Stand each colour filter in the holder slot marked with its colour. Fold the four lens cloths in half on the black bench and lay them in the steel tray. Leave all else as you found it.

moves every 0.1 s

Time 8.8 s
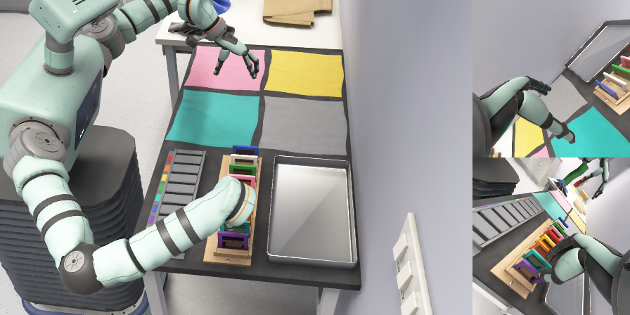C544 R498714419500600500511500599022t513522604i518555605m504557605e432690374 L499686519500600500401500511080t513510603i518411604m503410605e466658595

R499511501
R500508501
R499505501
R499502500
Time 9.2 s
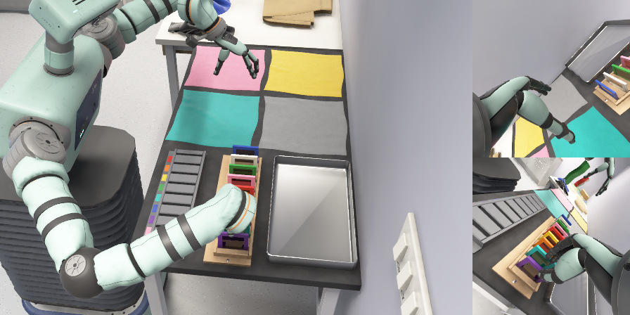C544 R498718419500600500511500599024t513521605i518557605m504558605e432693374 L499686519500600500401500511080t513510603i518411604m503410605e466658595

hold
hold
hold
R499504501
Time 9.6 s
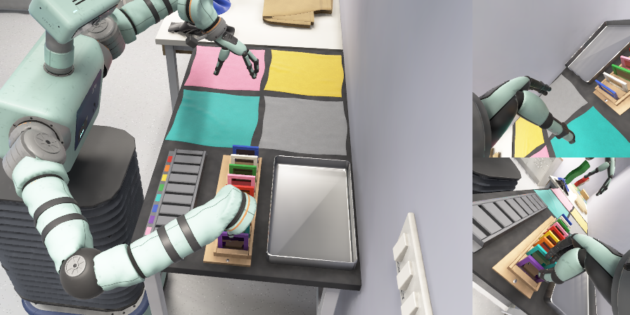C544 R498719419500600500511500599024t513521605i518557605m504558605e432693374 L499686519500600500401500511080t513510603i518411604m503410605e466658595

R499510501
R499512501
R499511501
R499506501
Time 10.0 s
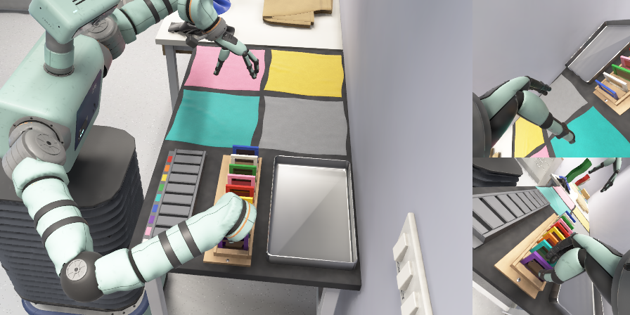C544 R498724419500600500511500599024t513521605i518557605m504558605e431696374 L499686519500600500401500511080t513510603i518411604m503410605e466658595

hold
hold
Rt500503500i500497500m500497500
Rt500506500i500494500m500495500
Rm500495500
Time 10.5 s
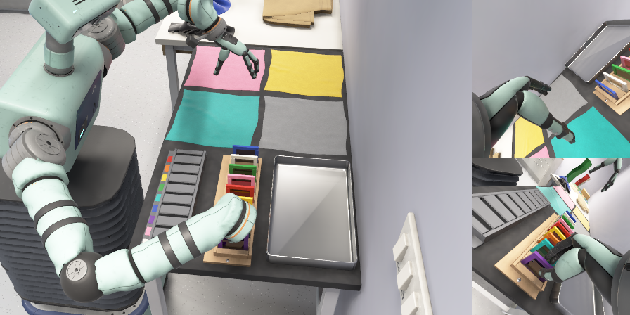C544 R498725419500600500511500599016t513525605i518554606m504554605e431696374 L499686519500600500401500511080t513510603i518411604m503410605e466658595

Rt500505500i500494500m500495500
Rt500505500i500494500m500495500
Rt500505500i500494500m500494500
Rt500505500i500494500m500494500
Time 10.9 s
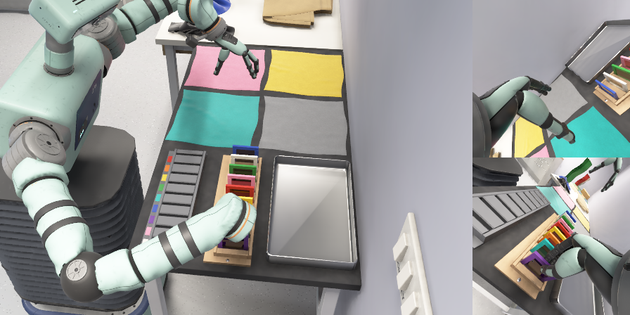C544 R498725419500600500511500599005t513530605i518547606m504548606e431696374 L499686519500600500401500511080t513510603i518411604m503410605e466658595

Rt500505500i500494500m500494500
Rt500502499i500497499m500498499
Rt500509497i499494497m500498498
Rt501515494i499492496m500497497
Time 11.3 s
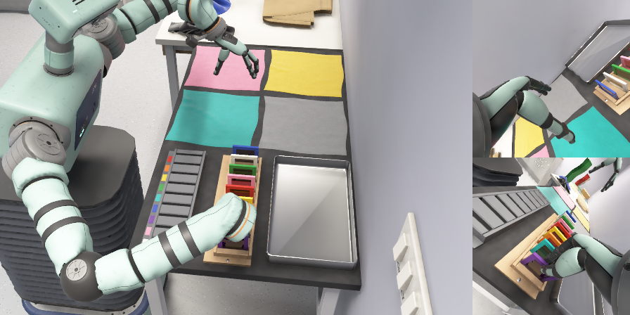C544 R498724419500600500511500599002t513530605i517544606m503545605e431696374 L499686520500600500401500511080t513510603i518411604m503410605e466658595

Rt502520492i499491495m500496498
hold
hold
Rt502517493i500489495
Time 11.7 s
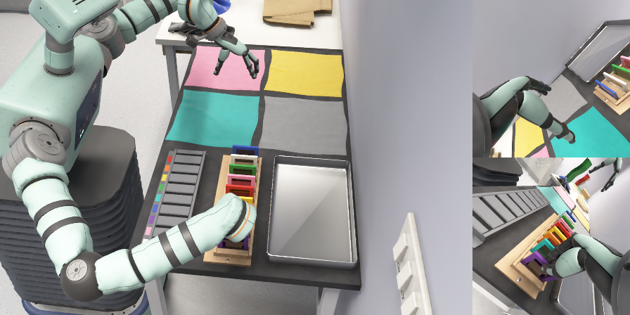C544 R498725419500600500511500599001t513532604i517545605m503546605e431696374 L499686519500600500401500511080t513510603i518411604m503410605e466658595

hold
hold
R499495501
R499490501
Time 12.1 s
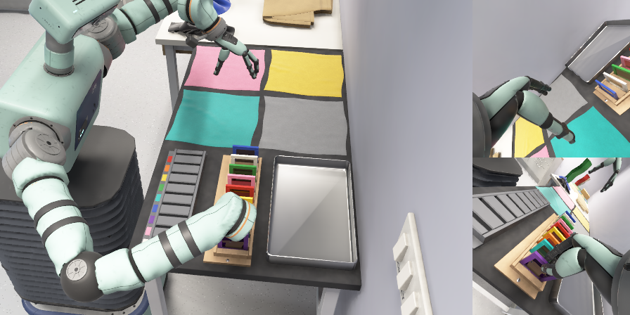C544 R498723419500600500511500599001t513532604i519545606m503546605e431696374 L499686519500600500401500511080t513510603i518411604m503410605e466658595

R499482500
R499475500
R498466501
R496460503500501500500
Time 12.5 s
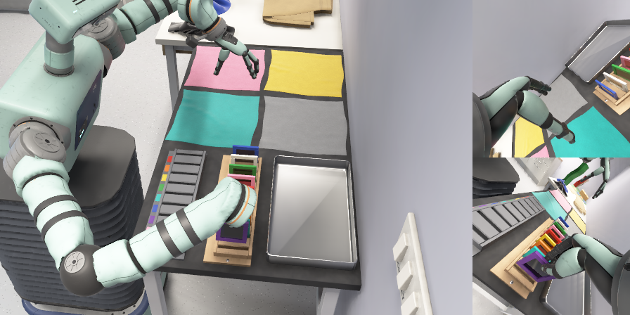C544 R498711420500600500511500599001t513532604i519545606m503546605e432690374 L499686519500600500401500511080t513510603i518411604m503410605e466658595

R486466509
R475476516
R467486520
R464495522
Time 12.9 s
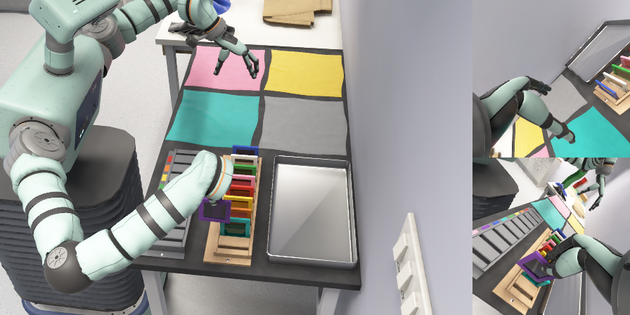C544 R487703427501600499512501599001t513532604i519545606m503546605e428684371 L499686520500600500401500511080t513510603i518411604m503410605e466658595

R463499523
R463499523
R463499523
R463501523
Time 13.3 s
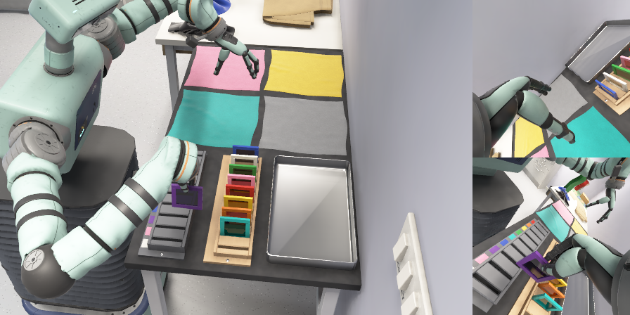C544 R471703436501600499512501599001t513532604i519545606m503546605e420681367 L499686519500600500401500511080t513510603i518411604m503410605e466659595

R468511520
R474521516
R485525509
R494524503
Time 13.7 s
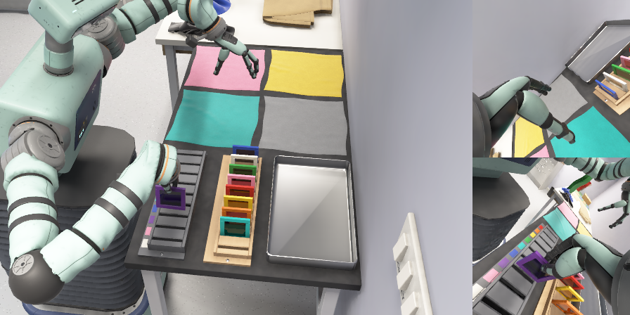C544 R462712442500600500512500599001t513532604i519545606m503546605e415683365 L499686520500600500401500511080t513510603i518411604m503410605e466659595

R498517501
R499509501t502516494i498488495m501494497
R499503501
hold
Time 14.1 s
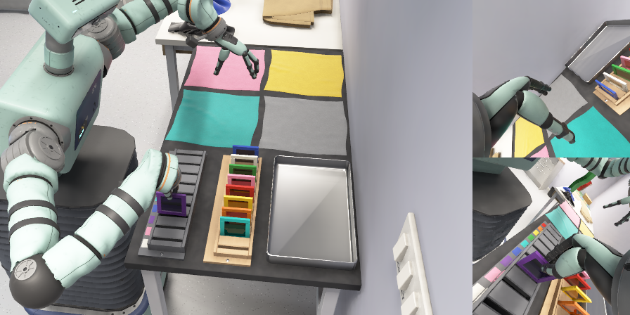C544 R462717442500600500511500599001t513532604i517545606m504546605e414686365 L499686519500600500401500511080t513510603i518411604m503410605e466659595

hold
hold
R499499500501500498500
R498500500502500496500
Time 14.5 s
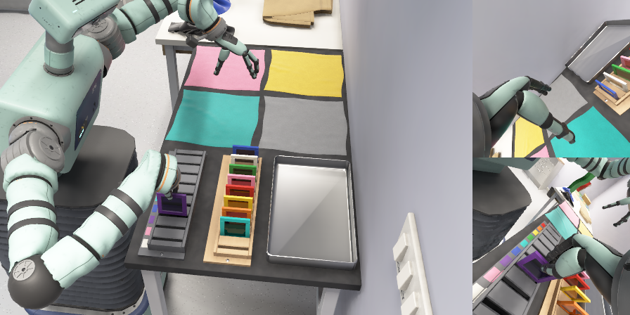C544 R462717442502600501511499599001t513532604i517545606m504546605e414686365 L499686519500600500401500511080t513510603i518411604m503410605e466659595

R497501500503500496500e492508498
R498502500503501496500
R498503500
R499503500
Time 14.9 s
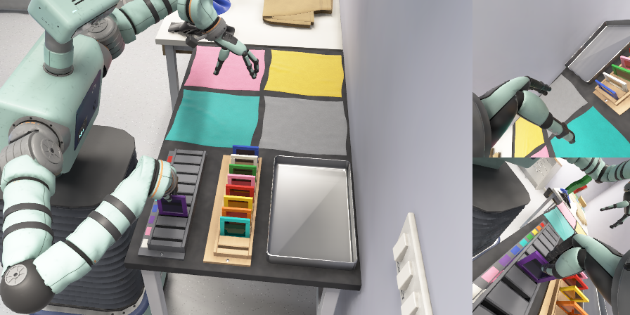C544 R461718442506600504512495599001t513532604i517545606m504546605e410689364 L499686519500600500401500511080t513510603i518411604m503410605e466659595

R499504501
R499504501
R499504500
R499504500
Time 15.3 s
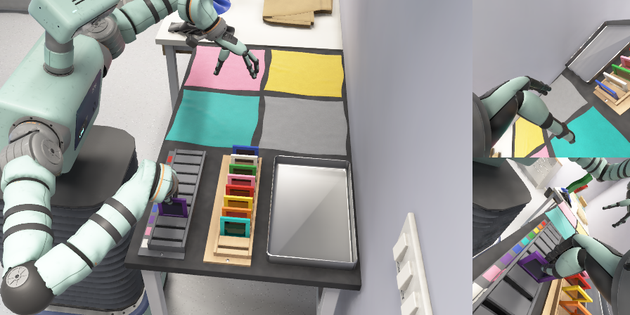C544 R462721442506600504512495599001t513532604i517545606m504546605e410690364 L499686519500600500401500511080t513510603i518411604m503410605e466659595

R499504501
R499503501
R499503501
R499504500
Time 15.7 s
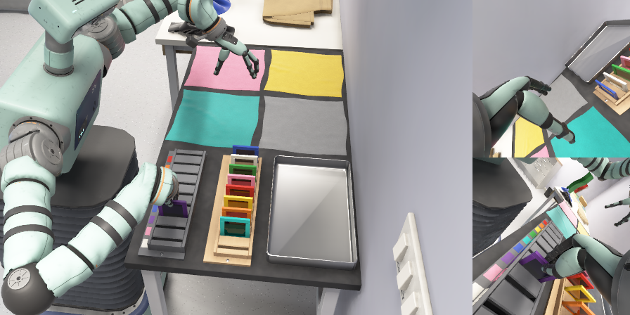C544 R462723442506600504512495599001t513532604i517545606m504546605e410691364 L499686519500600500401500511080t513510603i518411604m503410605e466659595

R498504500
R498503501
R499501501
hold
hold
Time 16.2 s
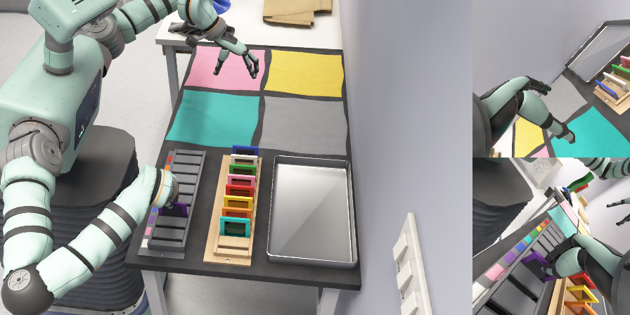C544 R461725442506600504512495599001t513532604i517545606m504546605e409692364 L499686519500600500401500511080t513510603i518411604m503410605e466659595

Rt501508498i500494498m500497499
Rt499500500i500499500m500499500
R499500500t500499500i500501500m500501500
Rt500499500i500502500m500502500
Rt500499500i500502500m500503500
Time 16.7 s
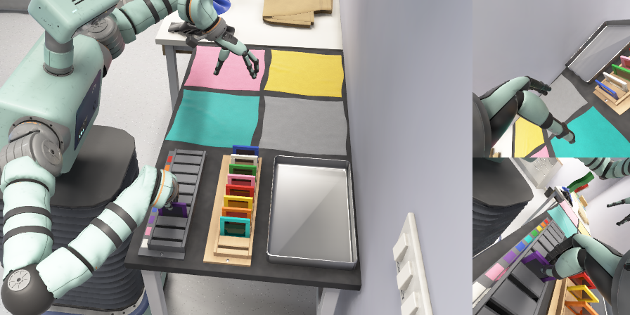C544 R461725442506600504512495599005t513530605i518547606m504548605e409692364 L499686519500600500401500511080t513510603i518411604m503410605e466659595

Rt500498500i500503500m500503500
Rt500495500i500507500m500505500
Ri500506500
hold
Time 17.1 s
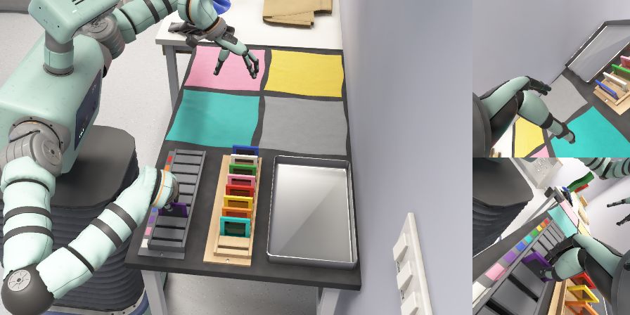C544 R461725442506600504512495599015t512525605i518553606m504552605e409693364 L499686519500600500401500511080t513510603i518411604m503410605e466659595

hold
Rm499501500
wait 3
R499495501499500501500
R500490501499499502500
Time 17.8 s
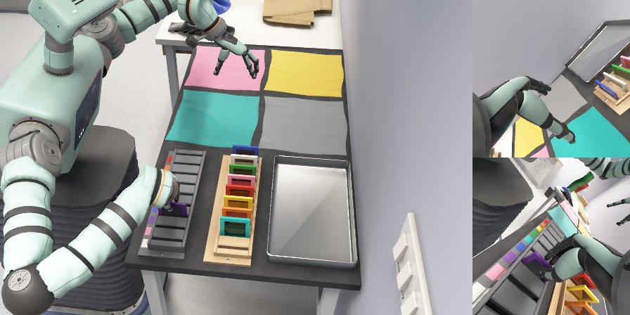C544 R461724442506600504512496599016t512525605i518554606m503554605e410692364 L499686519500600500401500511080t513510603i518411604m503410605e466659595

R501484500498499503500
R504479499497499504500
R516482495498499503500
R528489491499500502500
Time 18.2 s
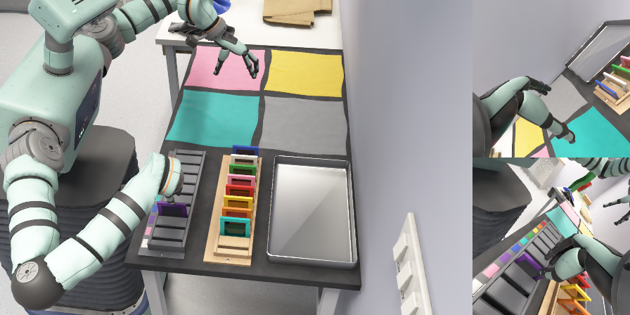C544 R465717441501600501510499599016t512525605i518554606m503554605e416688366 L499686520500600500401500511080t513510603i518411604m503410605e466658595

R534495489
R536497489
R537498488
R537499488
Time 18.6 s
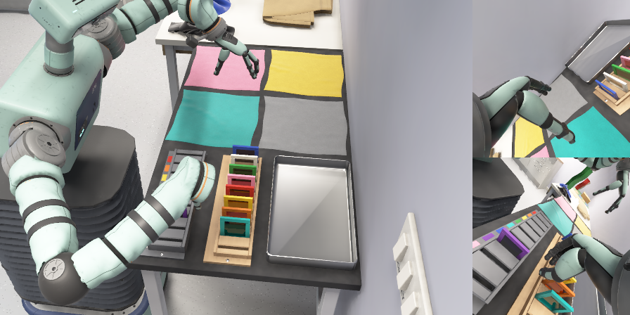C544 R481716435499600500511500599016t512525605i518554606m503554605e425691370 L499686519500600500401500511080t513510603i518411604m503410605e466658595

R536499488
R535499489
R528503491
R520507494499500499500
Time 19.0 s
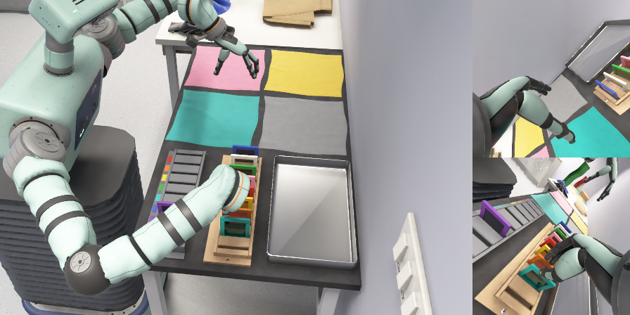C544 R496717431499600501511500599016t512525605i518554606m503554605e434692375 L499686520500600500401500511080t513510603i518411604m503410605e466658595

R510508497
R503507499
hold
R499500500
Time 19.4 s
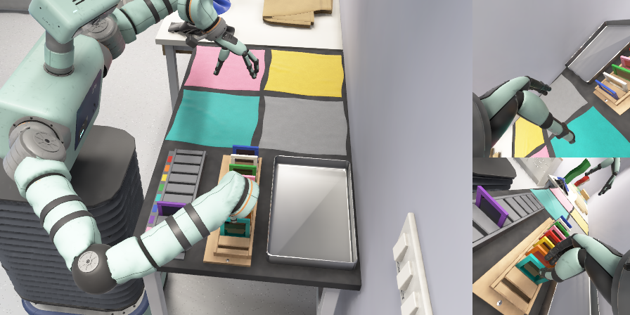C544 R499720430500600500510500599016t512525605i518554606m503554605e436694377 L499686519500600500401500511080t513510603i518411604m503410605e466658595

hold
hold
R499503501
R498507500
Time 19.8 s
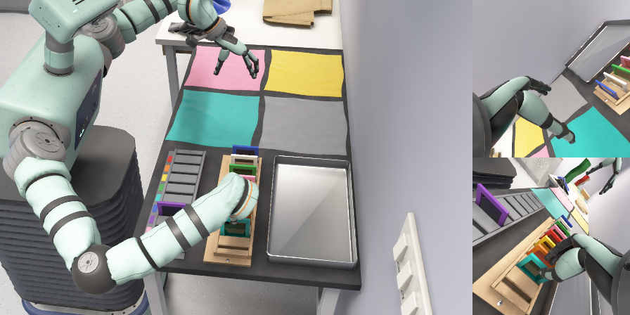C544 R499722430500600500511500599016t512525605i518554606m503554605e436695377 L499686520500600500401500511080t513510603i518411604m503410605e466658595

R498508498500500499500
R499506497
R499503498
hold
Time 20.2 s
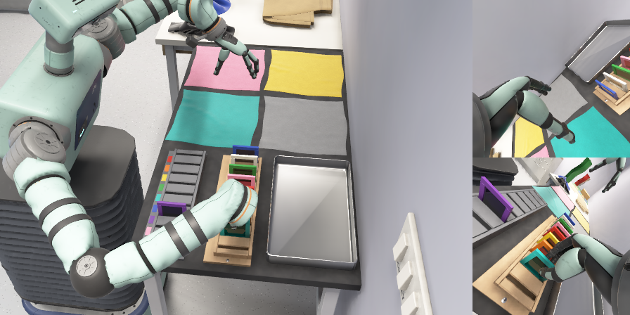C544 R499725429500600500511500599016t512525605i518554606m503554605e435697376 L499686519500600500401500511080t513510603i518411604m503410605e466658595

hold
Rt500504500i500495500m500497500
Rt500507500i500493500m500494500
Ri500493500
Rt500506499i500492499m500494499
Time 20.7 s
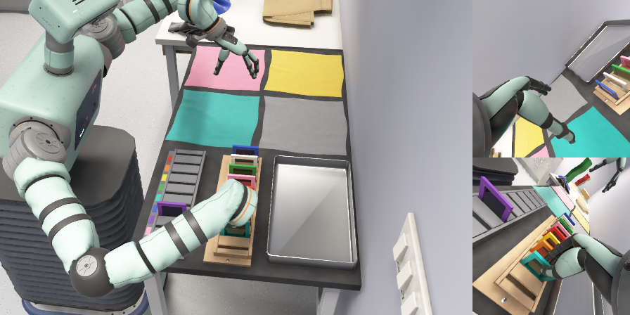C544 R499725429500600500511500599006t513530605i518548606m503549606e435697376 L499686519500600500401500511080t513510603i518411604m503410605e466658595

Rt500506499i500493499m500494499
Rt500501500i500498499m500495500
Rt501506498i500496498m501500499
Rt501513495i499492496m501499498
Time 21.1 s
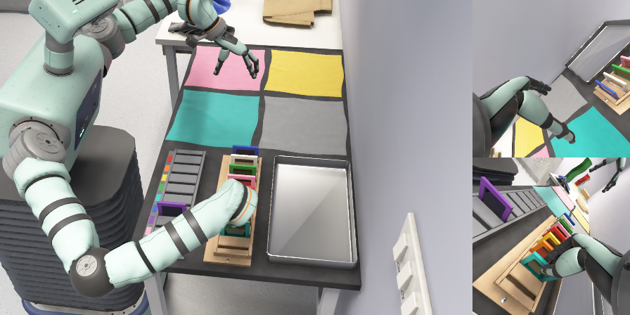C544 R499725429500600500511500599003t513530605i518545606m503545606e435697376 L499686520500600500401500511080t513510603i518411604m503410605e466658595

Rt502519492i499489495m501497497
Ri499488495m500495497
Rt502516494m500495498
hold
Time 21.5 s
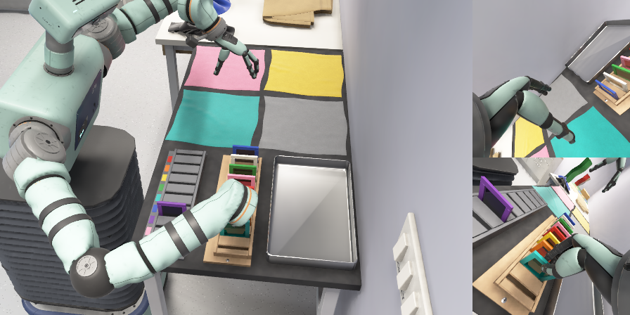C544 R499725429500600500511500599001t513532604i519545606m504546605e435697376 L499686519500600500401500511080t513510603i518411604m503410605e466658595

hold
R498495500
R498490500
R499483501
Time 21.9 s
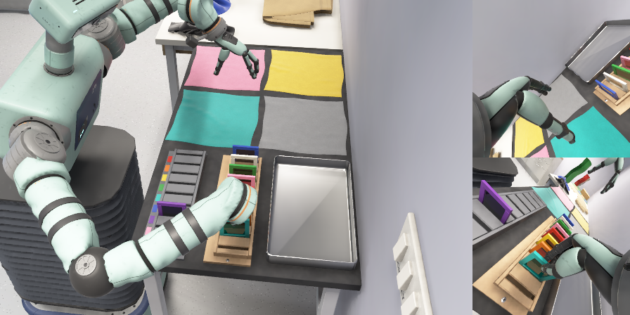C544 R499722428501600500511500599001t513532604i519545605m504546605e435696376 L499686519500600500401500511080t513510603i518411604m503410605e466658595

R499476501
R499468501
R497463502
R490466509500501501500
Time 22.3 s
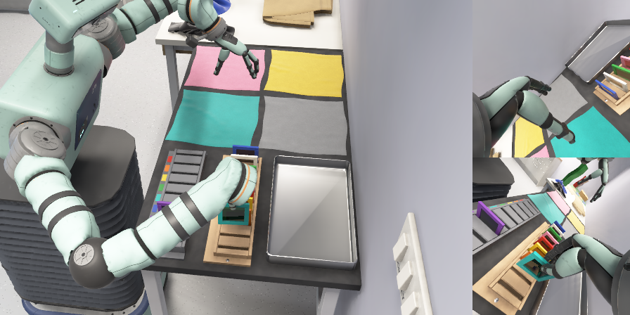C544 R498708429501600500511500599001t513532604i519545605m504546605e436688376 L499686519500600500401500511080t513510603i518411604m503410605e466658595

R481473516
R474484522
R471493526
R470498527
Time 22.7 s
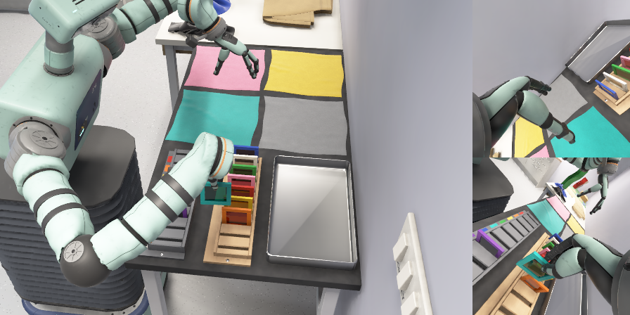C544 R487703439500600499512501599001t513532604i519544605m504546605e434684374 L499686520500600500401500511080t513510603i518411604m503410605e466658595

R469499527
R469499527
R468499527t503517493
R468499527
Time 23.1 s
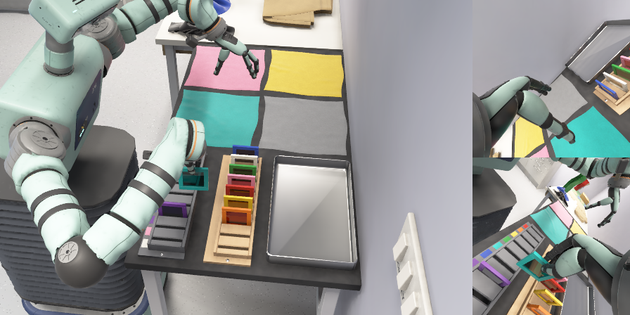C544 R474703451500600499512501599001t513532604i519545605m504546605e432683373 L499686520500600500401500511080t513510603i518411604m503410605e466658595

R470501527
R475512523e505512503
R480522517
R488524510
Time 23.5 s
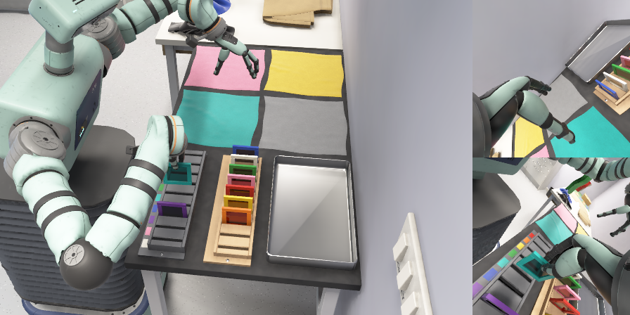C544 R464710459500600499512501599001t513532604i519545605m504546605e433686374 L499686520500600500401500511080t513510603i518411604m503410605e466659595

R495522504
R499516501
R499509500
hold
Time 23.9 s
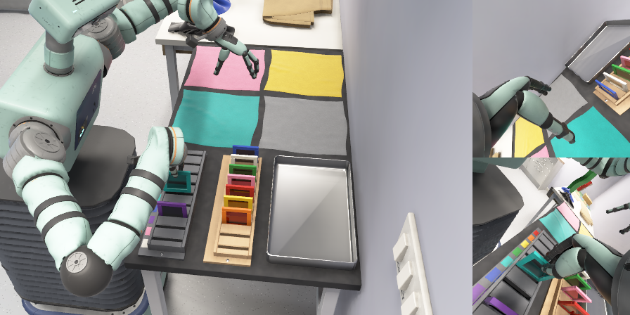C544 R464717460500600500511500599001t513532604i519545605m504546605e432691374 L499686520500600500401500511080t513510603i518411604m503410605e466658595

hold
hold
R499499500501501499500
R499500500502503498500
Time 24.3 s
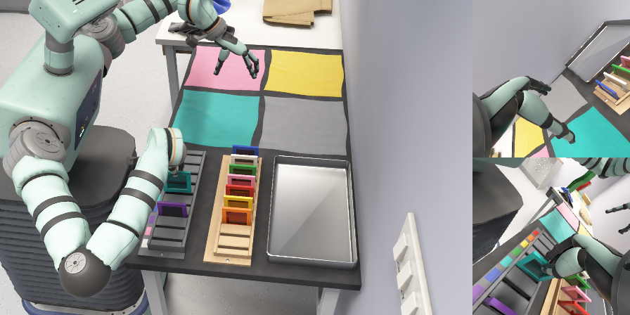C544 R464717460501600501513499599001t513532604i519545605m504546605e432692373 L499686520500600500401500511080t513510603i518411604m503410605e466658595

R499501500503504498500
R500501500503505497500
R500502499
R499504500
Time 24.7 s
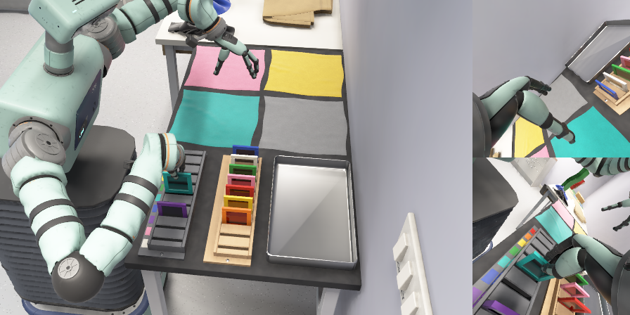C544 R464718460504600504518495598001t513532604i519545605m504546605e429693372 L499686520500600500401500511080t513510603i518411604m503410605e466659595

R499504501
R499504501500501500500
R499504500t504517493m500494497
R499504500
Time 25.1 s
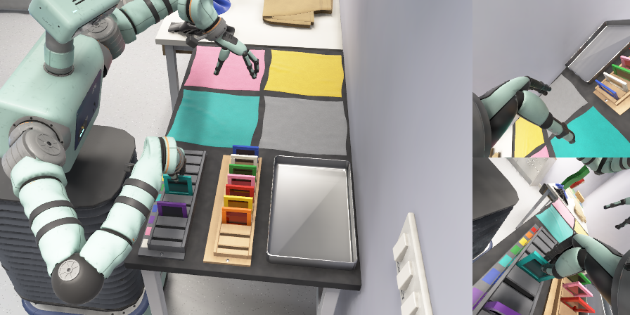C544 R464721460504600504519495598001t513532604i519545605m504546605e428695372 L499686520500600500401500511080t513510603i518411604m503410605e466659595

R499504500
R499504500
R499504501
R499504501
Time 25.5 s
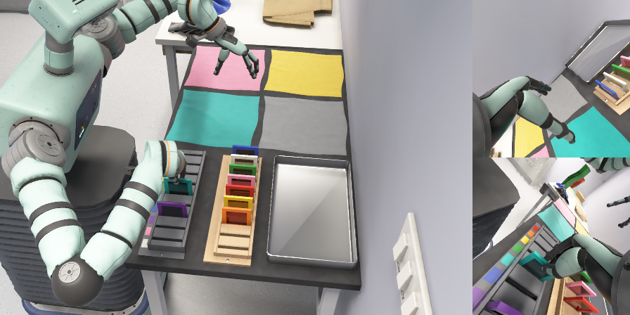C544 R464723460504600504519495598001t514532604i519545605m503546605e428696372 L499686520500600500401500511080t513510603i518411604m503410605e466659595

R499504500
R499504500
R499502501
hold
